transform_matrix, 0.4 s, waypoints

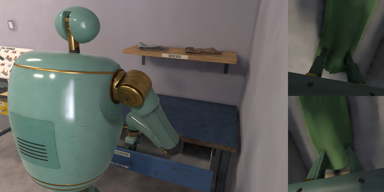R 366 -103 662, 0 5 -100, 100 2 0, 40. L 365 75 660, 0 -5 -100, -100 -1 0, 40. Base. Camera -543 -535 1390, 86 35 -36, 38 -92 2
right matrix: -0.016 1.000 0.001 0.366 0.999 0.016 0.049 -0.103 0.049 0.002 -0.999 0.662; gripper: 0.040
left matrix: 0.008 -1.000 -0.002 0.365 -0.999 -0.008 -0.052 0.075 0.052 0.002 -0.999 0.660; gripper: 0.040
base: 0.000 0.000 0.000

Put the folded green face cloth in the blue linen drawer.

right matrix: -0.016 1.000 -0.001 0.366 0.999 0.016 0.052 -0.103 0.052 0.000 -0.999 0.660; gripper: 0.046
left matrix: 0.008 -1.000 -0.002 0.365 -0.999 -0.008 -0.052 0.076 0.052 0.003 -0.999 0.658; gripper: 0.046
